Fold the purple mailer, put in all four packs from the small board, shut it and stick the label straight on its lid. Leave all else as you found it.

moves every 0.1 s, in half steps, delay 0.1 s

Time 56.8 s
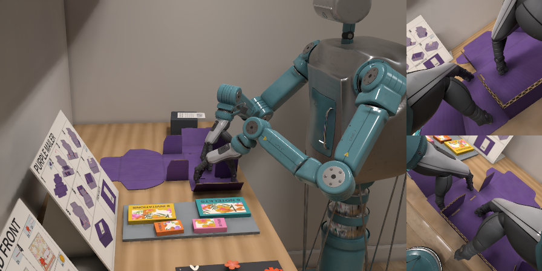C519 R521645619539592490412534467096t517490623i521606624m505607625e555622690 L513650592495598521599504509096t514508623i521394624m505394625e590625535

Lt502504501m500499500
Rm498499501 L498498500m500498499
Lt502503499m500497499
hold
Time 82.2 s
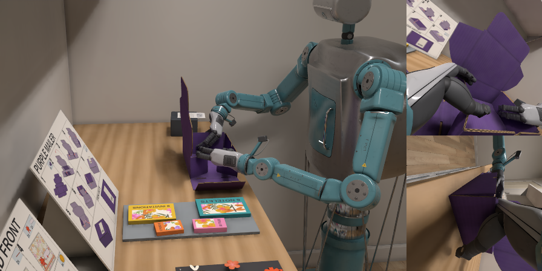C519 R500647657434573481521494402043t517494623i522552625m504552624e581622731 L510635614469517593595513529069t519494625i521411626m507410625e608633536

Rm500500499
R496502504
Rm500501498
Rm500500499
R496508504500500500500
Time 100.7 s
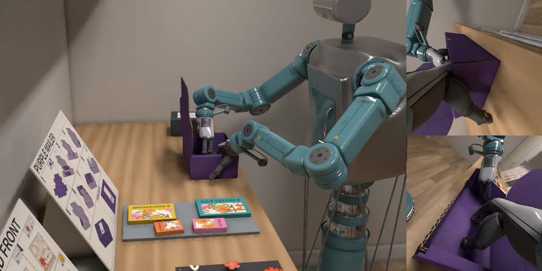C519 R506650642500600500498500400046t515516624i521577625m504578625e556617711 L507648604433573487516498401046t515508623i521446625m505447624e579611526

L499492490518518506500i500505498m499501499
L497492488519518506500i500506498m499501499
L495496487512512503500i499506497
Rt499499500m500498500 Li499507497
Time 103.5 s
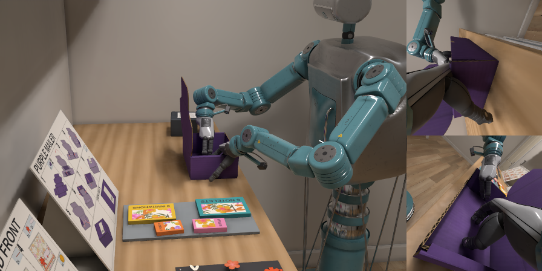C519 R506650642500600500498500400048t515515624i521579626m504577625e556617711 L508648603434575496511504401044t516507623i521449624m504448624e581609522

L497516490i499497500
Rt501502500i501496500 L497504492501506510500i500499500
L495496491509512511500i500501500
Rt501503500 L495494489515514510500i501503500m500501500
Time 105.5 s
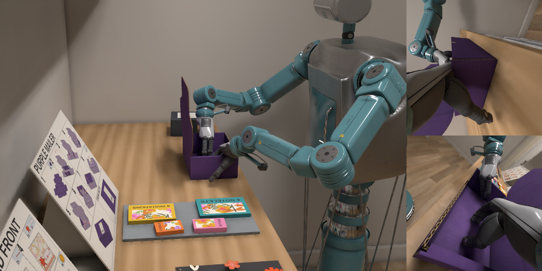C519 R506650642500600500498500400044t515517624i521576625m504579625e556617711 L508648602433574497510505401045t516507623i521447625m505447624e582608521

Li500503499
Rt499500499 Li500503499m499503498
Rt499499500
hold
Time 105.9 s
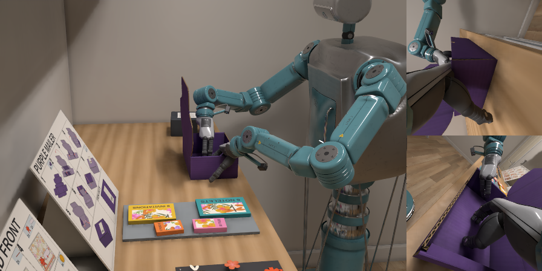C519 R506650642500600500498500400045t515518624i521577625m504578625e556617711 L508648602433574497510505401044t516507623i521448624m504448623e582608521

Rm500498501
L497528488i499500500m500500501
R500512502t500498500 L496506498496500504500i499500500m501500500
R500506504m500498501 L495476510496500498500i501500500m500500499
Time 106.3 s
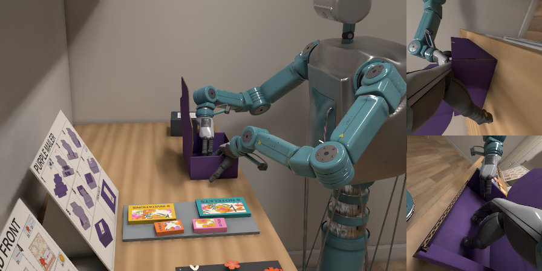C519 R506650642500600500498500400045t515517624i521577625m504578625e556617711 L508648602434575496511504401045t516507623i521447624m504447624e582608521

R502496504502502498500i501502501 L495456512499498488500t500501500i501500500m500500499
R504482504 L501448506502498476500t500503500i501495500m499495500
R502468500i500499500 L506454501501498470500t500506500i500483501m500486502
R500460500t500501500m500501499 L506458497501498468500i500473501m500473502
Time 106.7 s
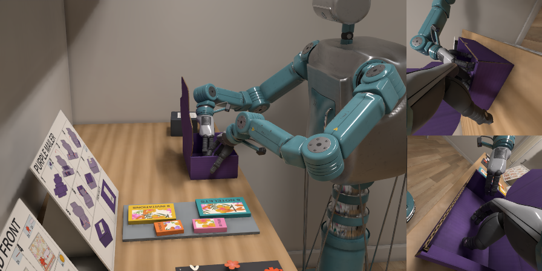C519 R507648642500600501497501400047t515516624i522579626m504576626e556616712 L508640604445583495512503401049t516509623i522445624m504445623e576603522

R500446500 L506456497503500466500t500502500i500469501m500470502e470454503
R500428500i500499500 L508454499506500464500i500475500
R504420502500502500500 L510456497506498464500m500484500
R507424509500504500500 L513460491505494468500
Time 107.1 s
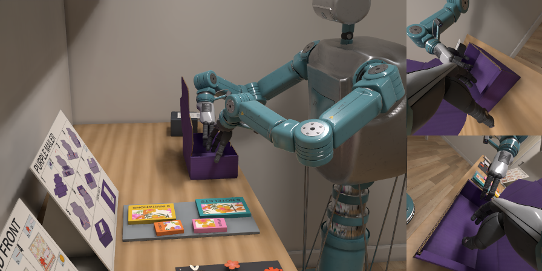C519 R507634642500600501497501400046t515516624i521578625m504577625e552612712 L511631603468595497514502401085t516513623i522412626m503414625e570594523

R516448518498506500500 L516470480506484477500t500499500
R527474527496510500500e521508528 L520480466508472485500t500498501
R533490534494514499500 L522488458507468489500t500497501
R533492534494514501500 L522490458505468490500t499496501
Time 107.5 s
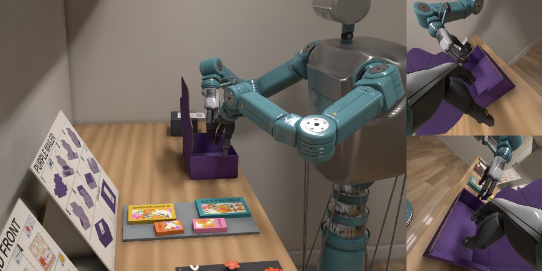C519 R511624647500600499490499400046t515516624i521577626m504577625e552610716 L516625598484599499528504404089t516512623i522408625m504408625e570590520

R533492535494512501500 L520490458505466490500t500496501
R533492535494512499500 L521490456507466491500t500496501
R533490534494514499500 L523490456507466493500t500496500
R533490534494514499500 L522490458505468490500t500495500
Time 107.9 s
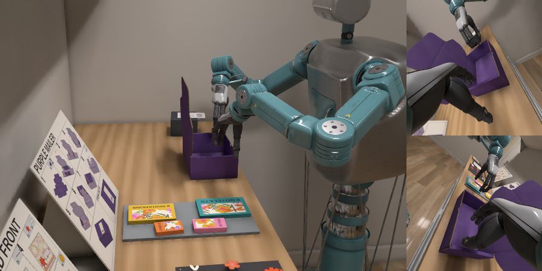C519 R518622654498600494480494402046t515516624i521577626m504577625e561612725 L520622589490600501552506415084t515507624i522408625m504408625e578589512

R533492535494512499500 L522490458505468490500t500495500
R533492534494512499500 L520490458507468491500t500496500
R522494522 L515494471505478494500t500496500
R509498509500504500500 L505498488
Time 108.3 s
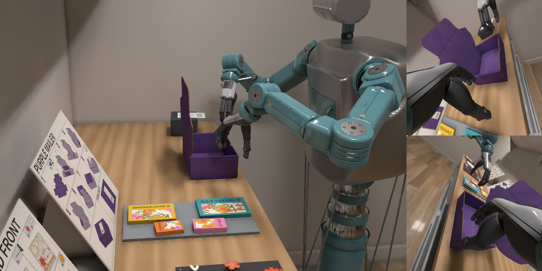C519 R525620661497599490471490405046t515516624i521577626m504577625e570611734 L525620580496600504571505429078t515501625i522408625m504408625e586588505

hold
R498502500500500500500
hold
hold
hold
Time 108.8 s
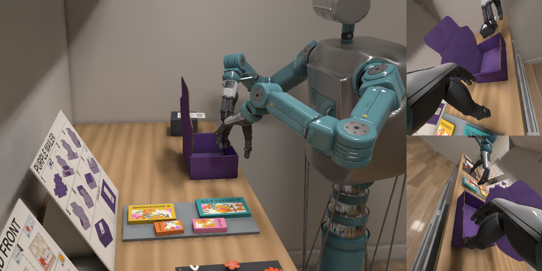C519 R526620661497599490471490405046t515516624i521577626m504577625e572611736 L526620579496600504572505430076t515499625i522408625m504408625e588587504

Lt500501500i499498500
Lt500508499i500490497m500495499
Lt498520495i500477491m500484495
Lt498530488i500471486m501476491
Lt500529485i500472485m501469485
Lt500519487i500482489
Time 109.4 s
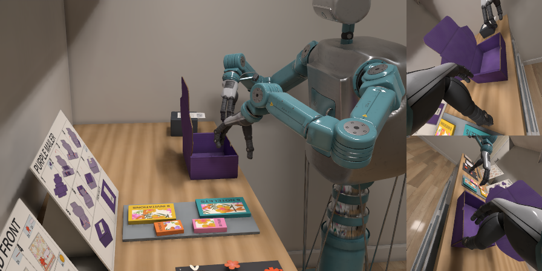C519 R526620661497599490471490405046t515516624i521577626m504577625e572611736 L526620579496600504572505430096t514516621i521388618m504394621e588587505

Lt501510491m500486491
Lm500494496
hold
L500502496500494500500t500495504i500505504m500504504
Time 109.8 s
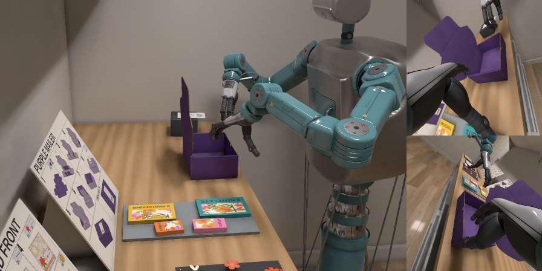C519 R526620661497599490471490405046t515516624i521577626m504577625e572611736 L526620579496600504572505430096t515536607i522370607m504371609e588587505

L502506484500478498500i500506505
L501510474500466498500m500505504
L501512470498464500500t500498503i500501501m500501501
L499512470498464500500t500499500i500502501m500501500
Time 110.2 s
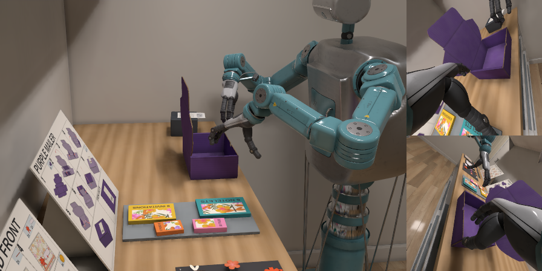C519 R526620661497599490471490405046t515516624i521577626m504577625e572611736 L526621576497600503581505441096t515532611i521375612m504374612e590588503

R500500504 L495512469500462498500t500501499i500501501m500501501
R497500510498504500500 L482514464500462498500t500500499m500501500e504498498
R490500523498510502500 L456518455498464498500t500496503i500503502m500502501
R484498535498512502500 L435520449498468500500t500499501i500501500m500499500
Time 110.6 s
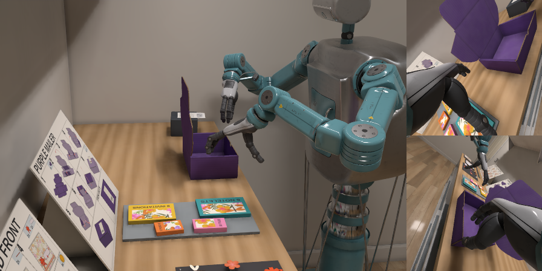C519 R525620662497599490470489405046t515516624i521577626m504577625e572611737 L524624569497600502594503466096t515532611i521377613m504375613e592588502

R480498542496516502500 L419520447500472500500t500497502i500503502m500501501
R477498546496518502500 L411520447500476500500t500502499i500498499m500500501
R477500548496518502500 L407520446498478500500t500499500i499500500m500501500
R479500548496518504500 L407520446498478500500t500501500i500498499
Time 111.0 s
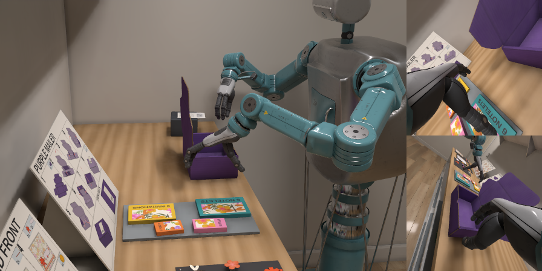C519 R521620671495599487459486410046t515516624i521577626m504577625e578609741 L508628558498600501599502487096t515529613i521379614m504376614e587590506

R479498546498518504500 L407520446498478502500
R479498546498518502500e523500508 L407520446498478502500e454498536
R477498546496518502500 L407518446500478502500m500500501
R477500548496518502500 L407518446500478502500
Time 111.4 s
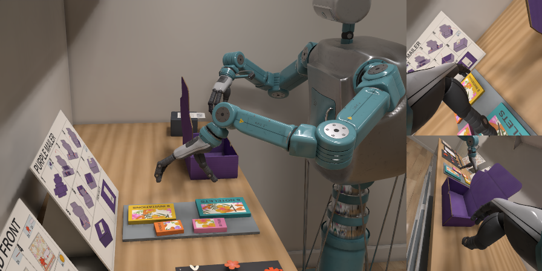C519 R516619681491599486448483416046t515516624i521577626m504577625e584608745 L488633546499600500600501503096t515530613i521377613m504376613e578591513

R479498548496518504500 L407520446498478502500
R482498540498514504500 L420516456498482502500
R490500521500508502500 L456508477
hold
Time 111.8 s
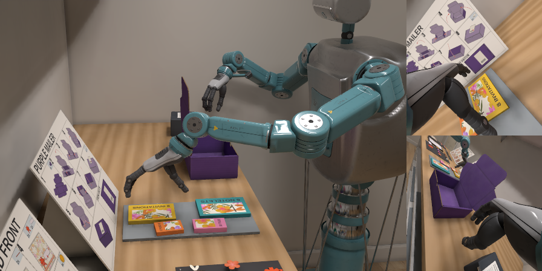C519 R512619691487598484438479424046t515516624i521577626m504577625e588608746 L469637535499600500598500519096t515530613i521377613m504376614e565589526

hold
hold
hold
L498528498500504500500t500502499i500499499m500499499
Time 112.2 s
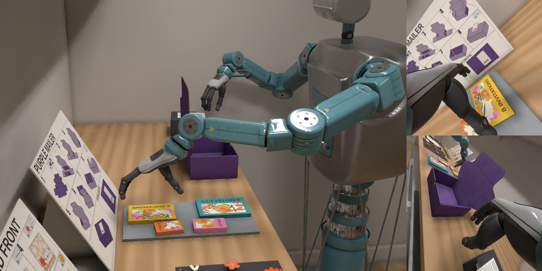C519 R511619691486598484438479425046t515516624i521577626m504577625e589608746 L468637534499600500598501520096t515530613i521377613m504376614e564589528

L496552498500510500500
L496552500
L498538502t500500499
L500530500
